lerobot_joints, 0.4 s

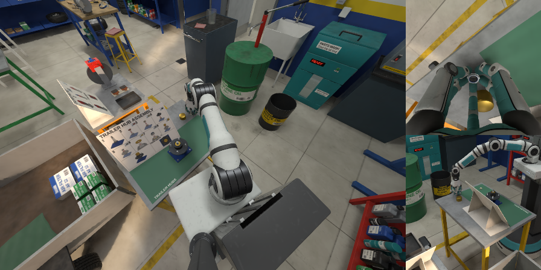R joints 16 73 54 0 53 -120, 731 -194 27, 0 0 -100, -24 97 0, 21, tips 0 -18 146, 18 -6 146, 11 16 146, -11 15 146, -17 -6 146. Torso joints 781. Base. Camera 4 149 894, 46 -29 -84, -52 -85 0
{"j1.pos": 16.2, "j2.pos": 73.2, "j3.pos": 53.8, "j4.pos": 0.2, "j5.pos": 52.8, "j6.pos": -120.1, "grip.pos": 13, "thumb_x.pos": 0.0, "thumb_y.pos": -17.7, "thumb_z.pos": 146.2, "index_x.pos": 17.5, "index_y.pos": -5.9, "index_z.pos": 146.3, "middle_x.pos": 10.7, "middle_y.pos": 15.7, "middle_z.pos": 145.8, "ring_x.pos": -11.3, "ring_y.pos": 14.7, "ring_z.pos": 146.3, "little_x.pos": -17.1, "little_y.pos": -5.5, "little_z.pos": 145.8, "t1.pos": 780.7, "forward.pos": 0.0, "left.pos": 0.0, "turn_left.pos": 0.0}

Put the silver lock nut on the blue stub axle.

{"j1.pos": 14.1, "j2.pos": 59.8, "j3.pos": 72.7, "j4.pos": 0.2, "j5.pos": 47.2, "j6.pos": -126.9, "grip.pos": 3, "thumb_x.pos": 0.0, "thumb_y.pos": -9.3, "thumb_z.pos": 142.1, "index_x.pos": 4.0, "index_y.pos": -1.3, "index_z.pos": 139.3, "middle_x.pos": 5.2, "middle_y.pos": 4.7, "middle_z.pos": 139.8, "ring_x.pos": -3.1, "ring_y.pos": 4.5, "ring_z.pos": 140.1, "little_x.pos": -6.8, "little_y.pos": -1.5, "little_z.pos": 139.8, "t1.pos": 780.8, "forward.pos": 0.0, "left.pos": 0.0, "turn_left.pos": 0.0}
